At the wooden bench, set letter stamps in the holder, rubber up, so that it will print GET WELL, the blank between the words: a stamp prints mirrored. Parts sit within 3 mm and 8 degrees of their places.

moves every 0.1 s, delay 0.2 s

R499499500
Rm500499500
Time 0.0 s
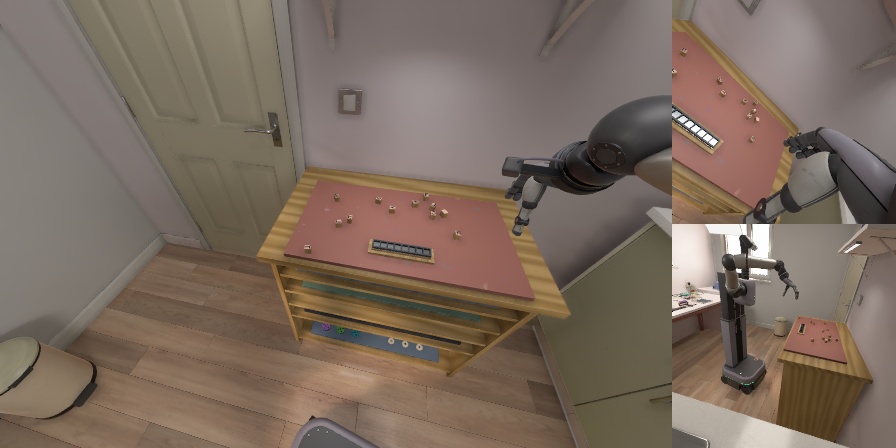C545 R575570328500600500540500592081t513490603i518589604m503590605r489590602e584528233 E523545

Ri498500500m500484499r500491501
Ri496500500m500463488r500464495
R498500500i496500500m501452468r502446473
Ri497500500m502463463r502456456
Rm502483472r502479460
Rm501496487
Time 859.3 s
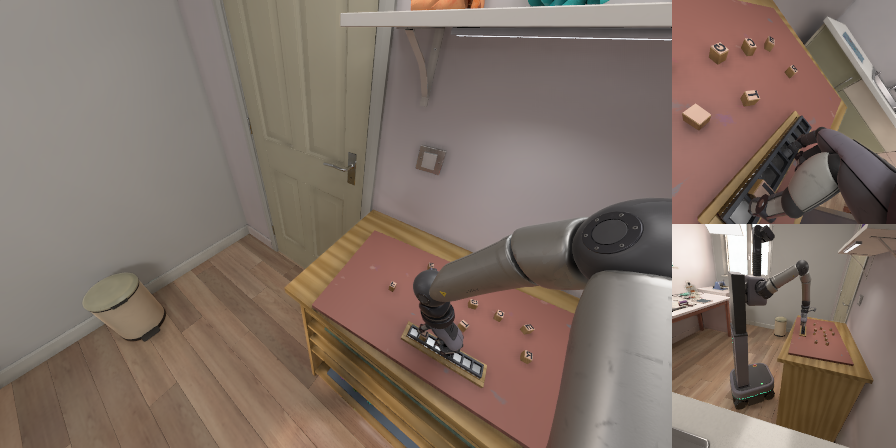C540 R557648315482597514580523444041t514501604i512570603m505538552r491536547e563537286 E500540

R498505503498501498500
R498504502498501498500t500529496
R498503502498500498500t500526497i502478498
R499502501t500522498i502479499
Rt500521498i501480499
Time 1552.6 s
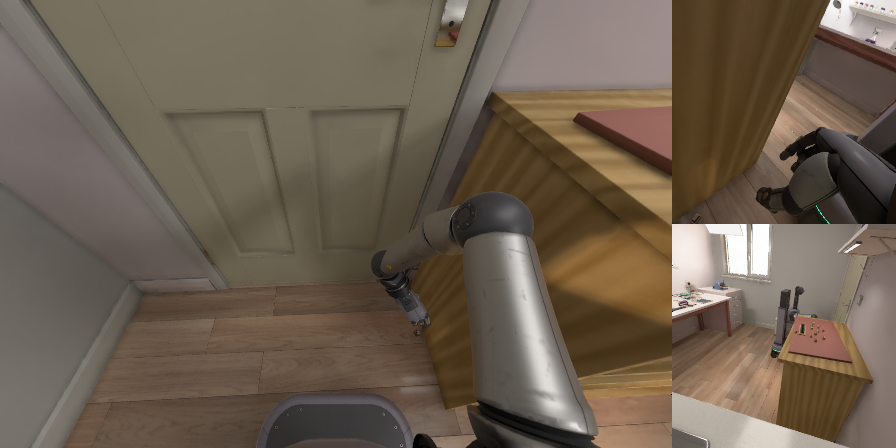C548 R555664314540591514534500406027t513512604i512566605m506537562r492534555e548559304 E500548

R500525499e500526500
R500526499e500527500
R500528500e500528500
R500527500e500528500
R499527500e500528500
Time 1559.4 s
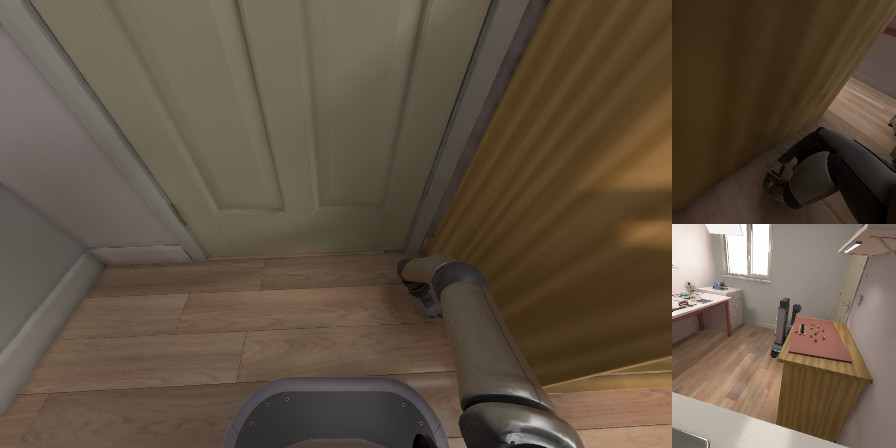C548 R580696330540591515536500407008t513525603i513552604m505537556r492534550e552598301 E500548

R497496499
R493492497m500501498r500501498
R490488495
R486485493
R484482491
R482480490t501509498r500501499
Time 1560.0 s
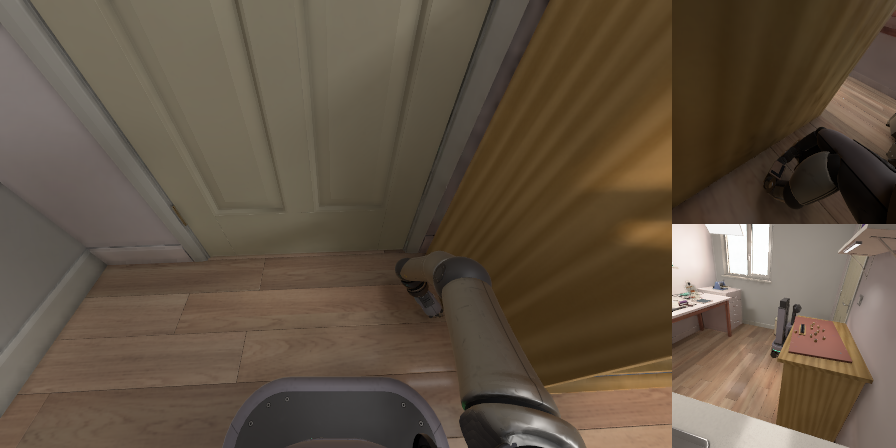C548 R578694329540591515536500407008t513525603i513553604m505538553r492535548e552595302 E500548

R481479490
R480479490
R480479490
R481481491e493477503
R483482492
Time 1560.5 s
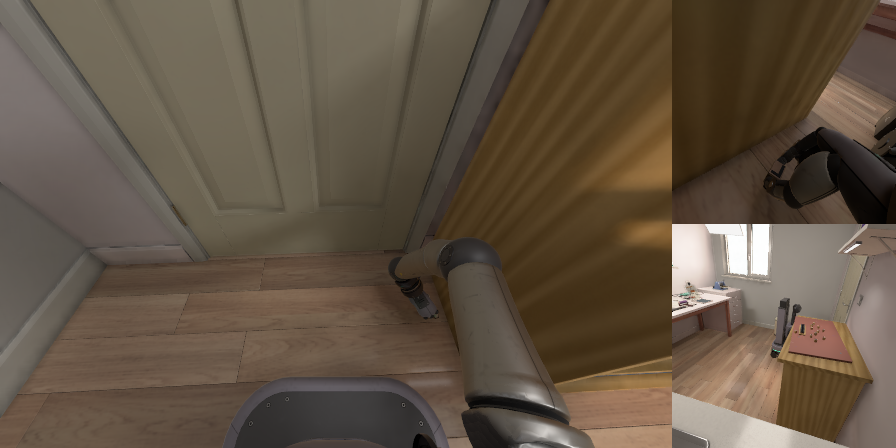C548 R571686325540590515536500407008t513525604i513553605m505538553r492536546e552584304 E500548

R486485493
R490488494
R493492496
hold
hold
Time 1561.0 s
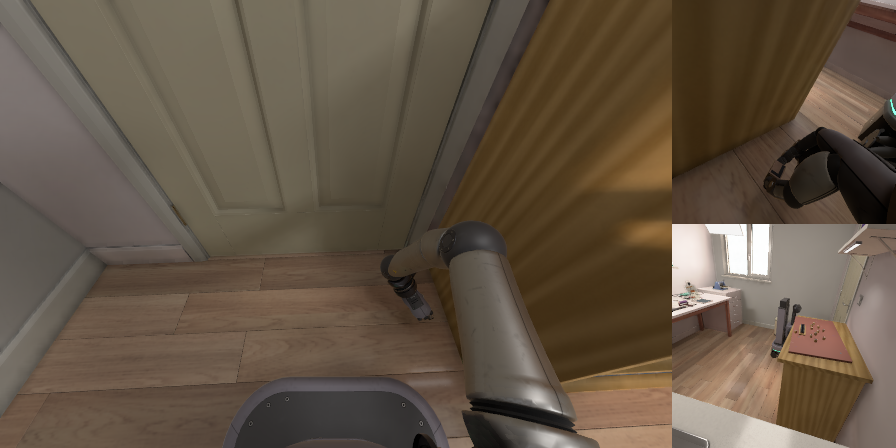C548 R564679322540591515536500407008t513525604i513553605m505538553r492536546e549576305 E500548

hold
hold
B498500502
B491501507
B481503514
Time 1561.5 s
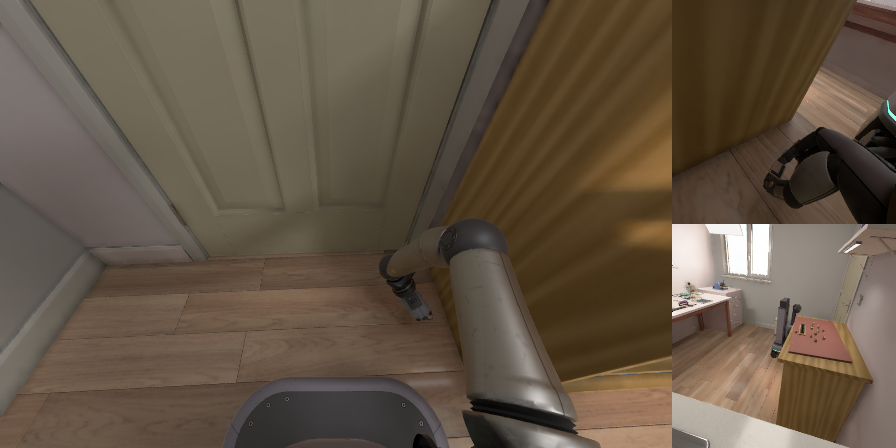C548 R563678321540591515536500407008t513525604i513553605m505538553r492536546e549575305 E500548

B471504521
B462505528
B454506534
B447507539
B442507543
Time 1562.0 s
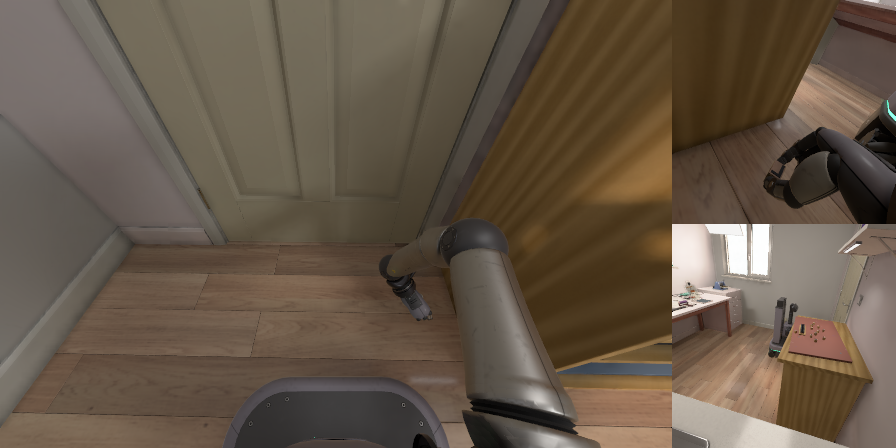C548 R563678321540591515536500407008t513525604i513553605m505538553r492536546e551575307 E500548

B438508546
B435508548
B433508549
B434507549
B436507548
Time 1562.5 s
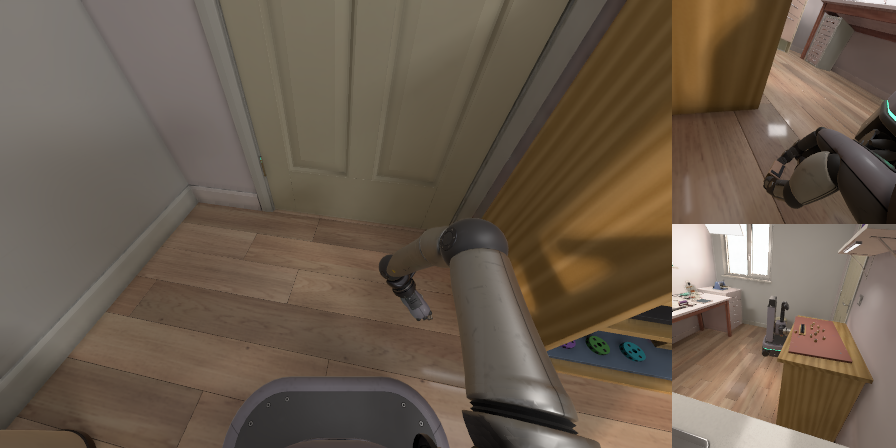C548 R564678321540591515536500407008t513525604i513553605m505538553r492536546e552575308 E500548

B439507545
B444507542
B450506537
B457505532
B466505526
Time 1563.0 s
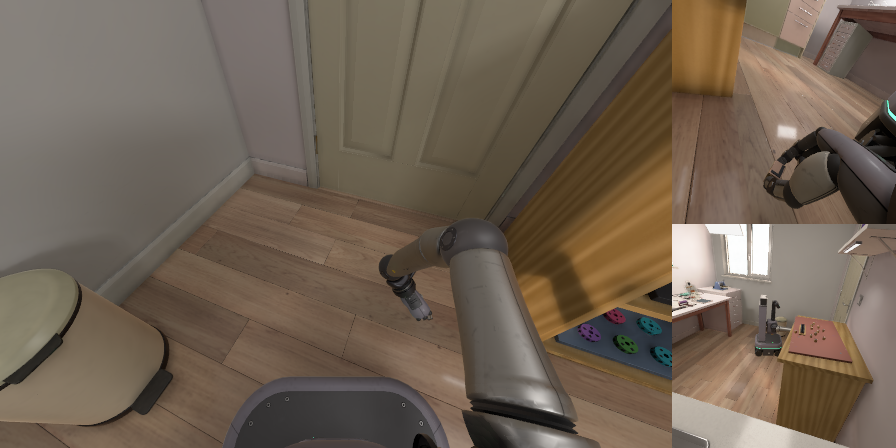C548 R564678322540590515536500407008t513525604i513553605m505538553r492536546e551575307 E500548

B475504519
B484502512
hold
hold
hold
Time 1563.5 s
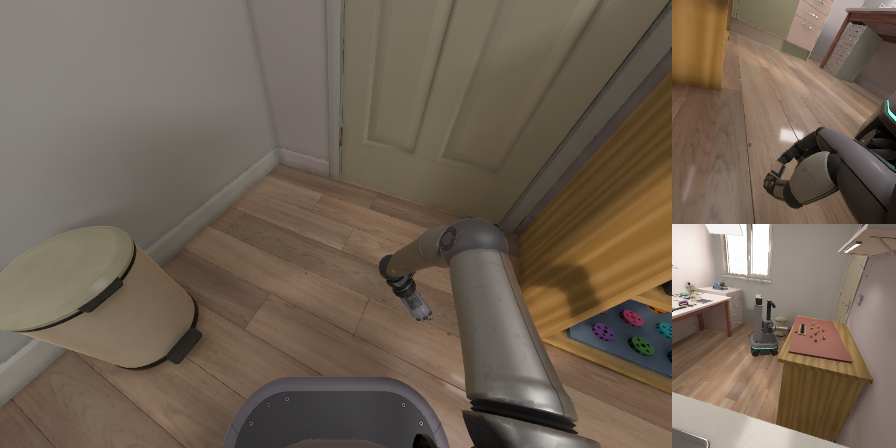C548 R563678322540590515536500407008t513525604i513553605m505538553r492536546e549575306 E500548

hold
hold
R499498501500499500500
R497492504500495500500
R492480509500487500500e499482499
R486464516500477500500e499470498
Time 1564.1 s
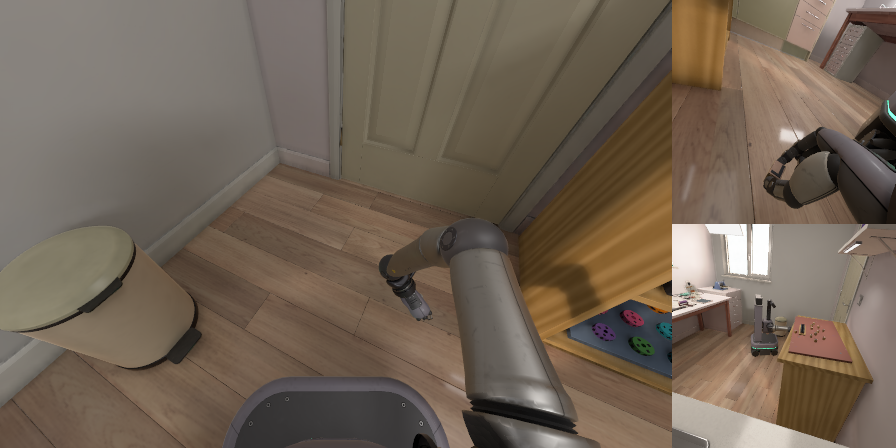C548 R563678322540591515536500407008t513525604i513553605m505538553r492536546e549575305 E500548

R478448523500467500500e502457494
R470432529501457500500e505446489
R463420532501449500500e511440482
R459411531501445500500e518439475
R458409526501445499500e524443469
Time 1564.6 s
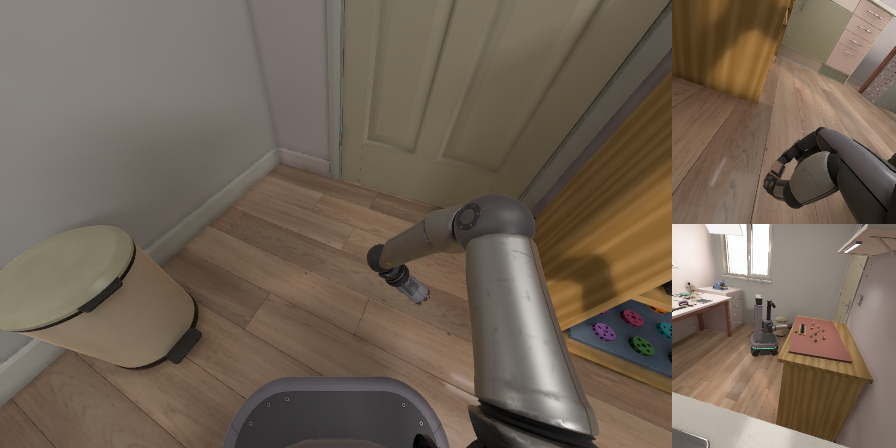C548 R555659331529591530572500430008t513525604i513553605m505538553r492536546e549561304 E500548

R460413519501449499500e527452466
R465424512501457499500e528463467
R474442507501468500500e523475473
R484463503500480500500e515486482
R492482501
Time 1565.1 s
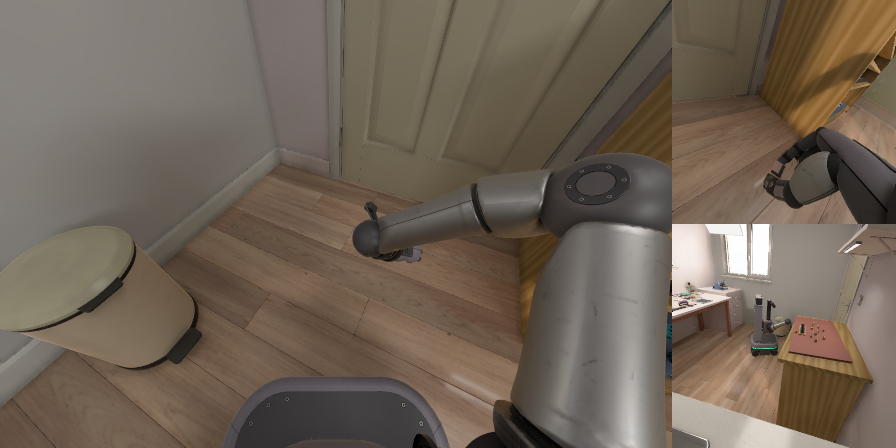C548 R538624340501590543600500496008t513525604i513553605m505538553r492536546e559539292 E500548

hold
hold
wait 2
R500498500
R500495500e500496500
R500490500e500491501
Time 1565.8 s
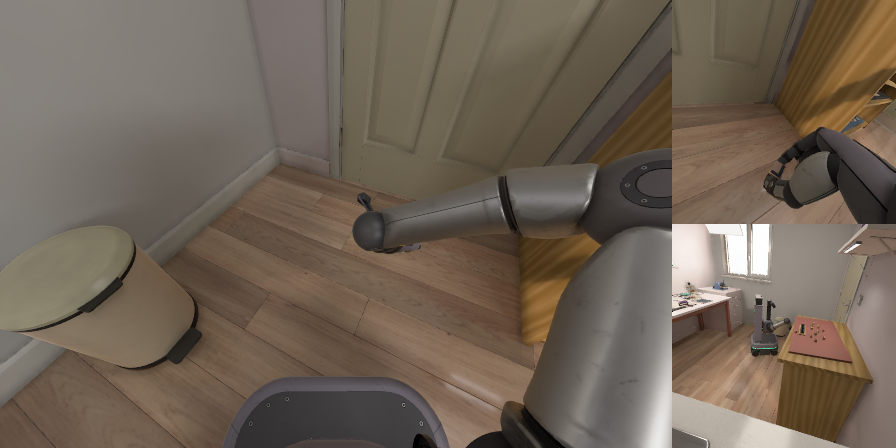C548 R535617341496590542600500508008t513525604i513553605m505538553r492536546e563535287 E500548

R499485500e500486501
R499481500e499481501
R500477500e499477500
R500472500e500474499
R500468499e501472498
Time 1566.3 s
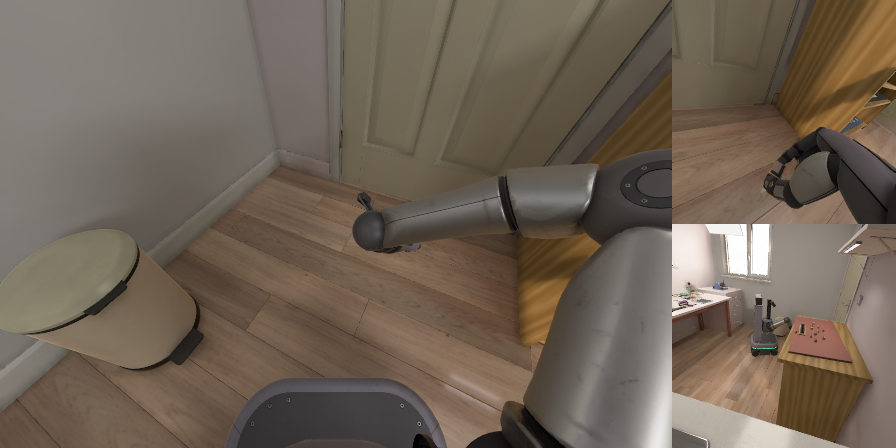C548 R535617341496590542600500508008t513525604i513553605m505538553r492536546e563535287 E500548

R499468499e501471498
R499469499e500472499
R500471500e500473500
R500472500e500473500
R500473500e500473500
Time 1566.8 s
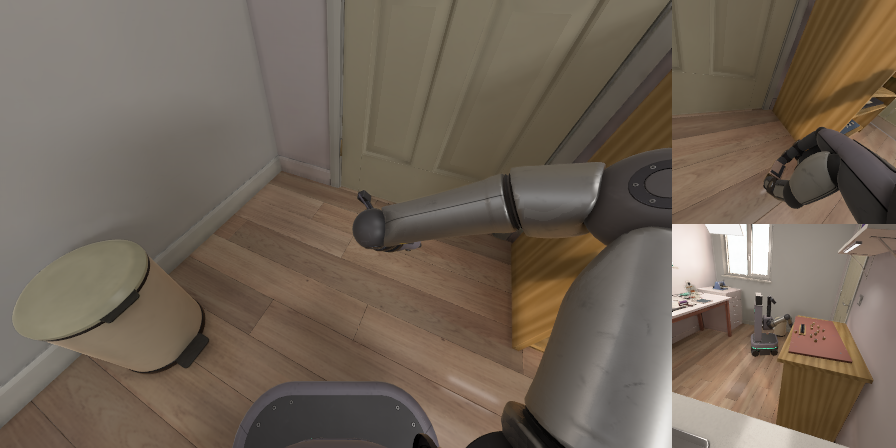C548 R535616341496590542600500508008t513525604i513553605m505538553r492536546e563534286 E500548

R499472500e500473500
R499473500e499473501
R499472500e499473500
R500474500e500474500
R500474500e500474500
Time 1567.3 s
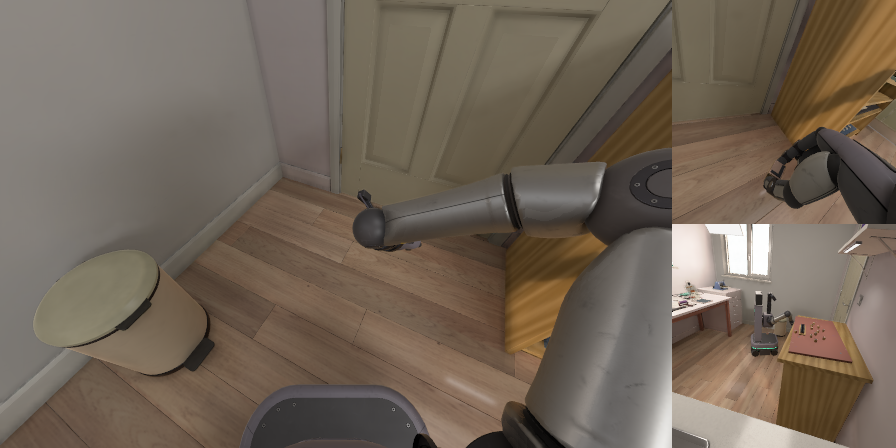C548 R535616341496590542600501508008t513525604i513553605m505538553r492536546e563534286 E500548

R500473499e500474500
R500473499e500473500
R499473499e500474501
R499472500e500473500
R499473500e500474500
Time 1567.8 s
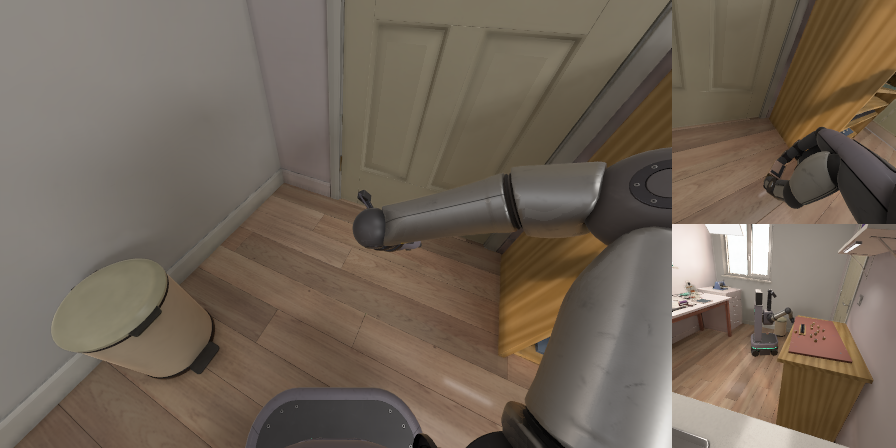C548 R535616341496590542600500508008t513525604i513553605m505538553r492536546e563534286 E500548

R500474500e500474500
R500473500e500474500
R500472500e500473500
R499472500e500473500
R499472499e500473500
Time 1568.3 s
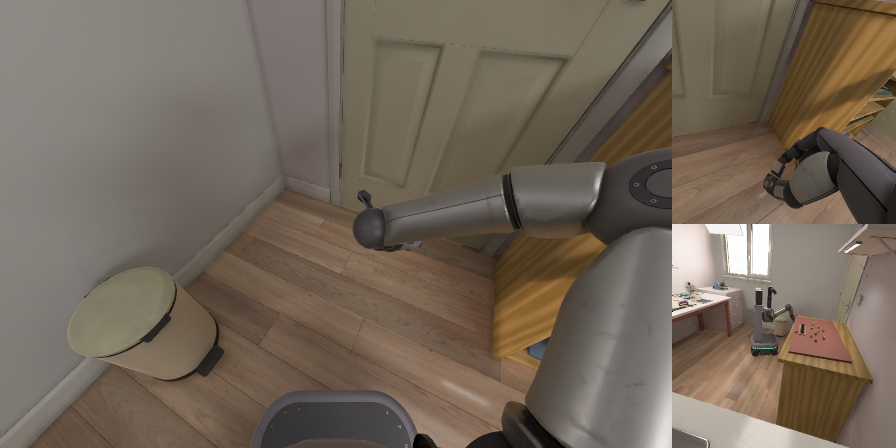C548 R535616341496590542600500508008t513525604i513553605m505538553r492536546e563534286 E500548

R499473499e500473500
R500472499e500473500
R500472500e500473500
R500473500e500473501
R499473500e499473501
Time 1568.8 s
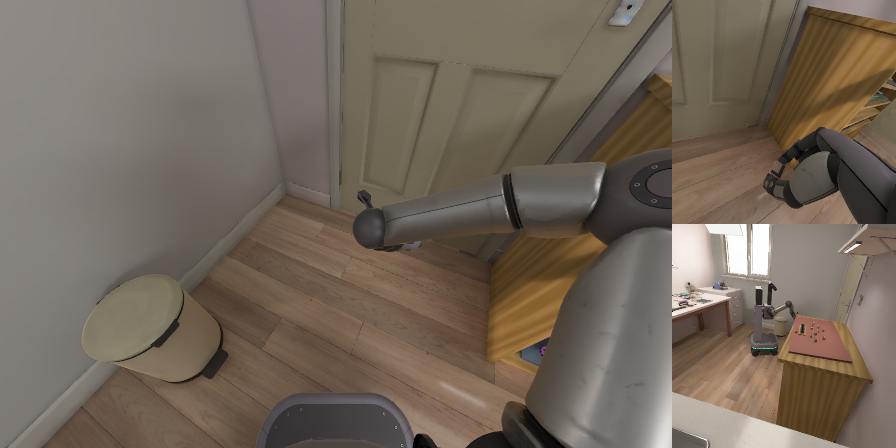C548 R535616341496590542600500508008t513525604i513553605m505538553r492536546e563534286 E500548

R499472500e499473500
R499473500e499474500
R500476500e500475501
R500480499e499477503
R499485499e499482503
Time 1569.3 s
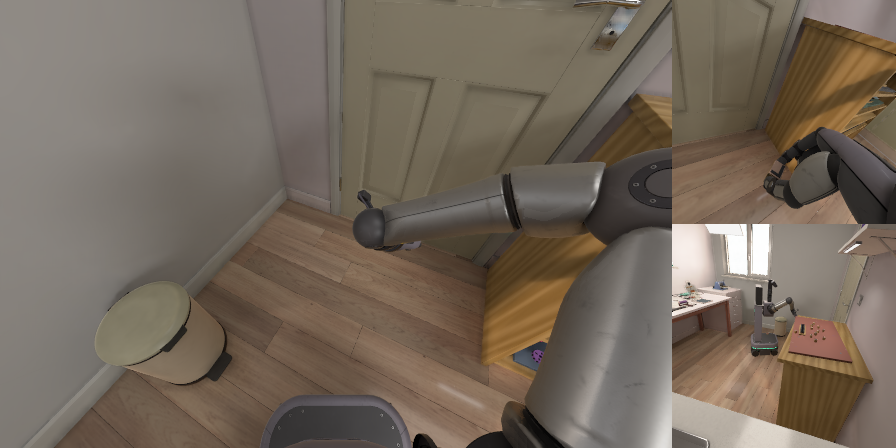C548 R535616341496590542600500508008t513525604i513553605m505538553r492536546e563534286 E500548

R499489499e499489502
hold
hold
hold
hold
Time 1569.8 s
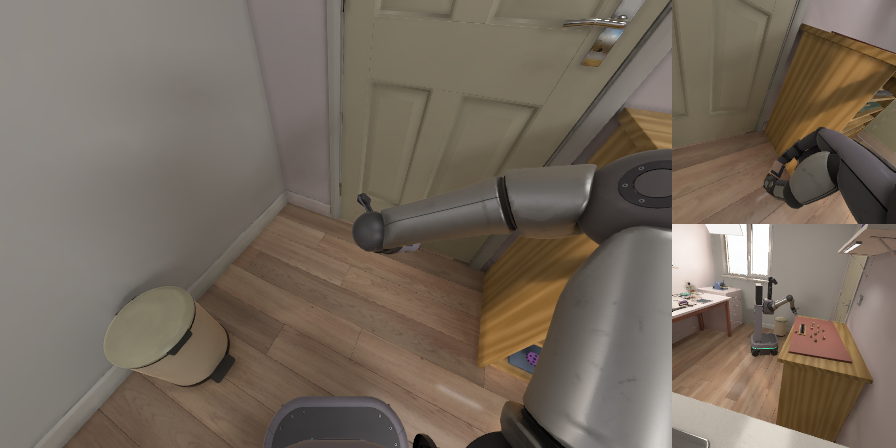C548 R535618341496590542600500508008t513525604i513553605m505538553r492536546e563535287 E500548

R499497500
R499495500e500495500
R500490500e500491500
R500485500e500485500
R500481499e500481500
R499476499e500477500
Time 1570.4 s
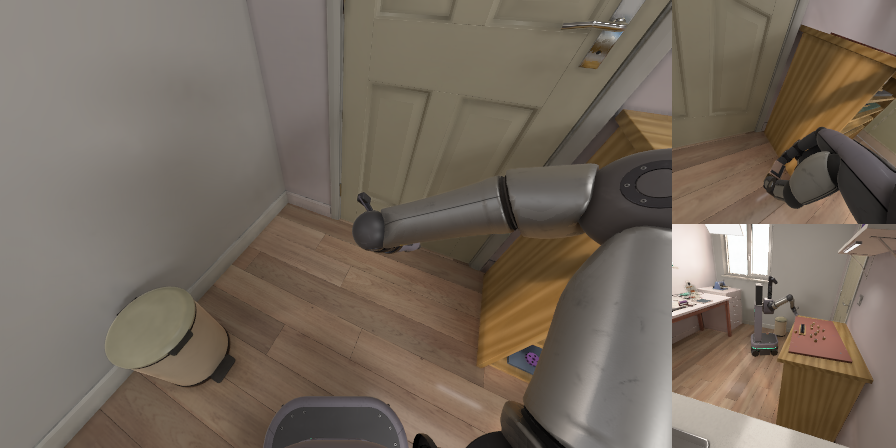C548 R535617341496590542600500508008t513525604i513553605m505538553r492536546e563536287 E500548

R499471499e500474499
R499467500e501471498
R499466500e501470498
R499467500e500470498
R499472500e499472500
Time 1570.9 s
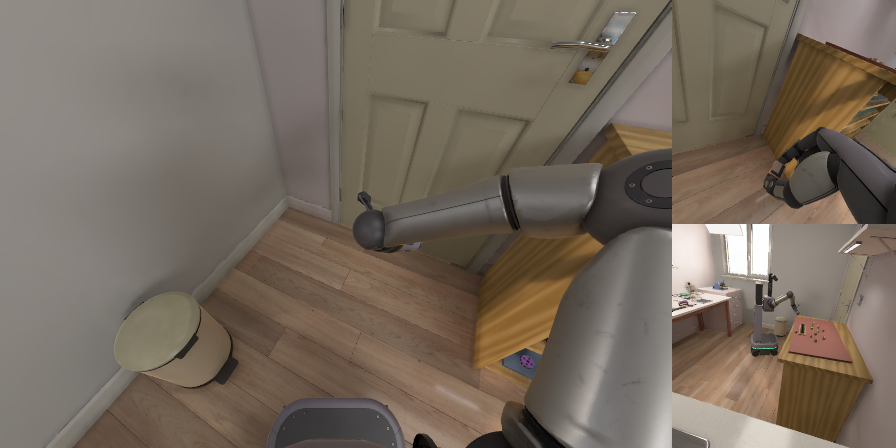C548 R535616341496590542600500508008t513525604i513553605m505538553r492536546e563536286 E500548

R499472499e500473500
R500472499e500473500
R500473499e500473500
R500472500e500473500
R499473500e499474501
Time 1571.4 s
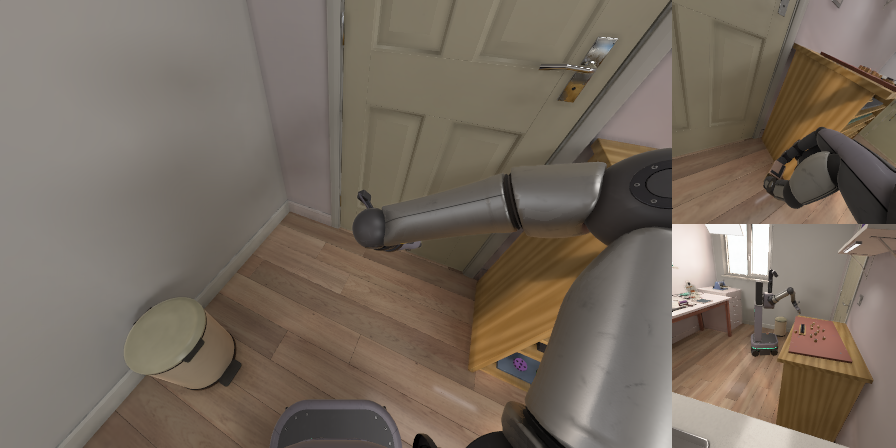C548 R535616341496590542600500508008t513525604i513553605m505538553r492536546e563535286 E500548

R499472500e500473500
R499473499e500473500
R499472499e500473500
R499472499e500473500
R499473500e500473501
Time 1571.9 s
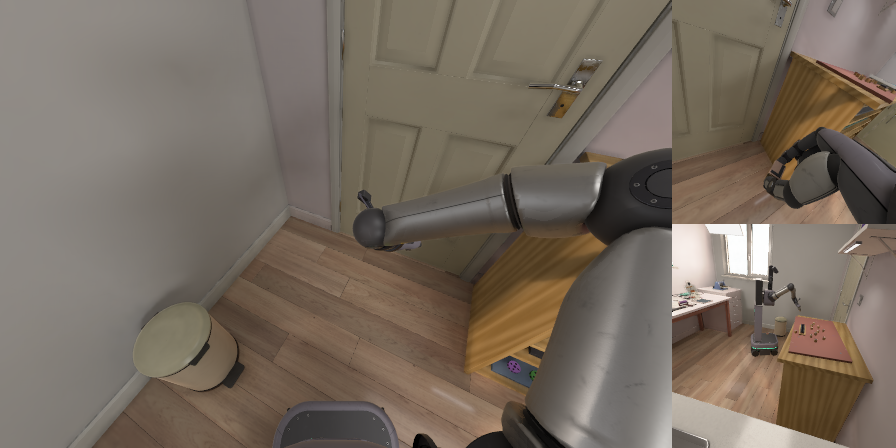C548 R535616341496590542600501508008t513525604i513553605m505538553r492536546e563535286 E500548

R499472500e499473501
R499471500e500472500
R499471499e500472499
R499472499e500473500
R500473499e500473500
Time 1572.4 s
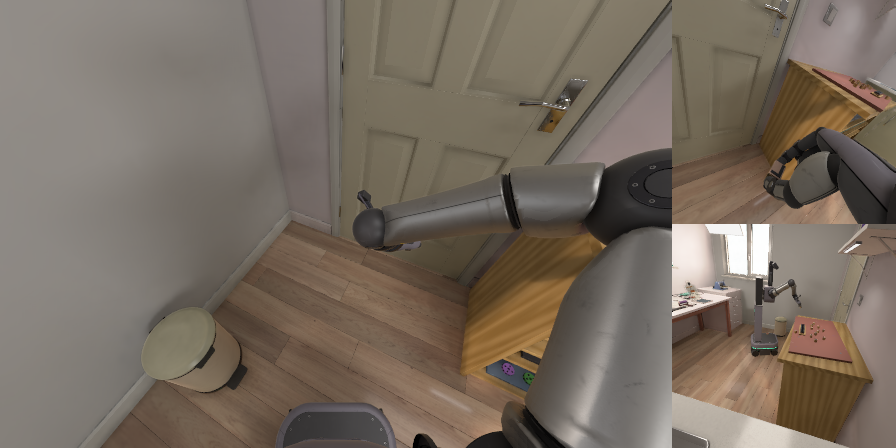C548 R535616341496590542600500508008t513525604i513553605m505538553r492536546e563535286 E500548

R500473500e500473500
R499473500e500473500
R499473500e500474500
R499472499e500474500
R499473499e500474500
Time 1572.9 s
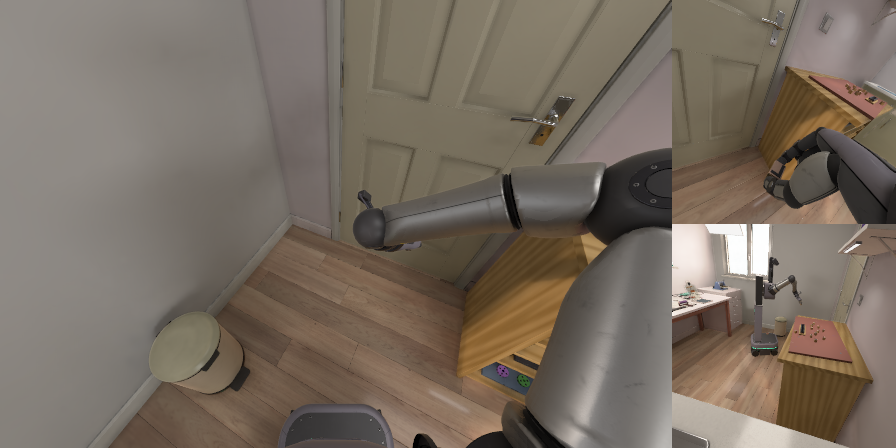C548 R535616341496590542600501508008t513525604i513553605m505538553r492536546e563535286 E500548

R499473499e500474500
R499474500t502508498i502490497e499474501
R499473500e499473501
R499474500e499473501
R499476499e499475502
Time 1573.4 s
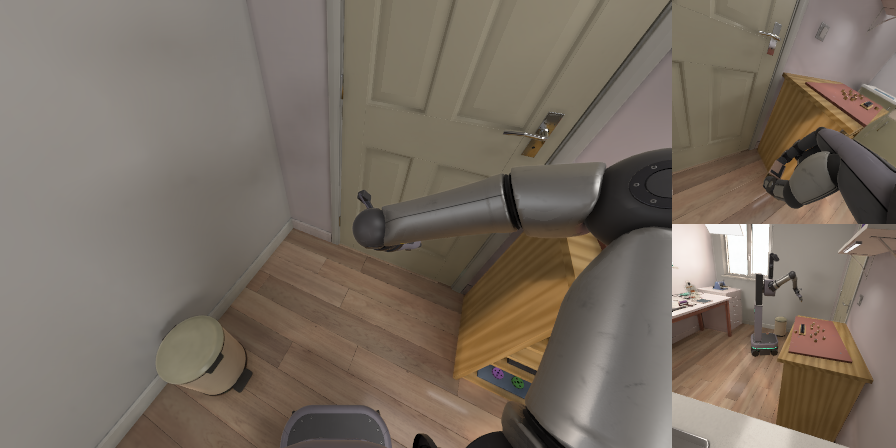C548 R535616341496590542600500508008t513525604i513553605m505538553r492536546e563535286 E500548

R499480499e499478503
R499485499e499484502
R499491499
hold
hold
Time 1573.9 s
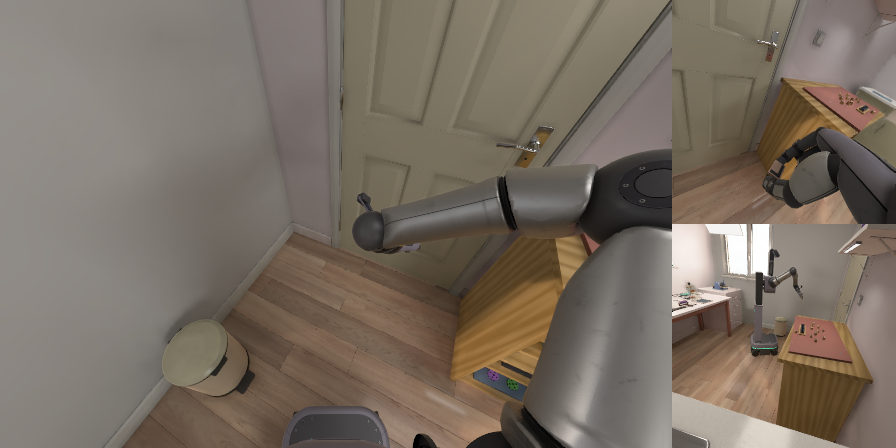C548 R535618341496590542600500508008t514524604i514552605m505538553r492536546e563535287 E500548

hold
R499498500
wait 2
B500498500
B498494501
B494486502
B491478504
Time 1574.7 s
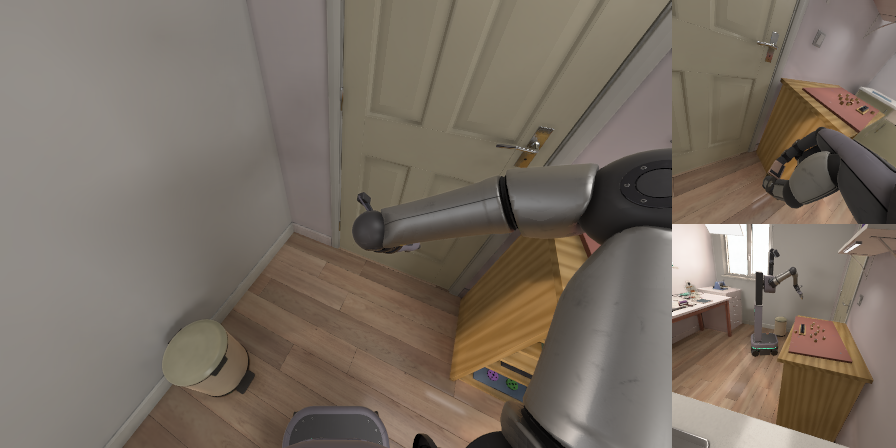C548 R535617341496590542600500508008t514524604i514552605m505538553r492536546e563535287 E500548

B488470505
B485464505
B483458506
B481452508
B479447509
